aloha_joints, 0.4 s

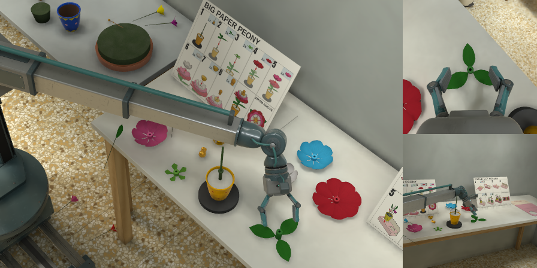R joints -28 87 265 298 -40 -70 -109, 1075 400 70, 56 -38 -74, -56 -83 0, 79. Torso joints 577. Base. Camera 1592 -479 1710, -43 45 -79, 70 72 3
[-0.497, 1.523, 0.265, 0.298, -0.693, -1.220, -1.901, 0.83, 0.577, 0.000, 0.000, 0.000]

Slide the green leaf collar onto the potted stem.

[-0.489, 1.484, 0.270, 0.298, -0.700, -1.182, -1.885, 0.35, 0.577, 0.000, 0.000, 0.000]
